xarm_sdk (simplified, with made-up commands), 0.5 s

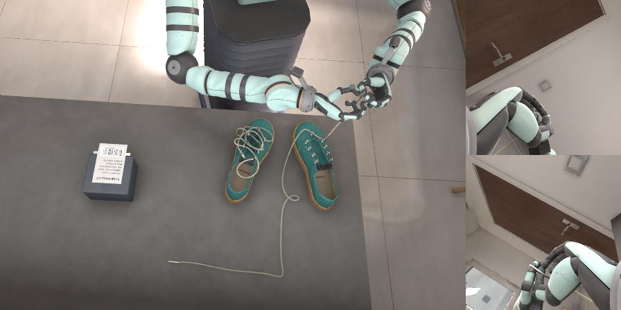R 553 90 295, -7 94 33, 99 9 -6, 7, tips 14 26 91, 15 54 92, 6 37 62. L 554 80 310, 14 -93 34, -99 -15 2, 0, tips 15 -32 91, 16 -44 92, 5 -37 57. Base. Camera 917 -356 1014, -36 14 -92, 23 97 6
right.set_servo_cartesian([552.8, 90.4, 294.8, -10.7, -70.6, -74.5])
right.set_gripper_position(76)
right.move_thumb(14.5, 25.6, 90.6)
right.move_index(14.9, 53.8, 91.7)
right.move_middle(5.6, 37.1, 61.9)
left.set_servo_cartesian([554.1, 80.1, 310.4, 2.9, -70.1, 95.8])
left.set_gripper_position(0)
left.move_thumb(15.2, -32.1, 90.8)
left.move_index(15.8, -44.2, 91.6)
left.move_middle(5.0, -37.1, 56.8)
base.move(0.0, 0.0, 0.0)

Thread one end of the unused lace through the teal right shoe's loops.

right.set_servo_cartesian([552.3, 92.2, 295.1, -10.7, -70.6, -74.5])
right.set_gripper_position(0)
right.move_thumb(14.5, 30.4, 90.6)
right.move_index(15.9, 46.9, 91.8)
right.move_middle(5.5, 37.2, 62.0)
left.move_thumb(15.4, -34.7, 89.6)
left.move_index(16.2, -41.5, 90.1)
left.move_middle(5.0, -37.2, 57.1)
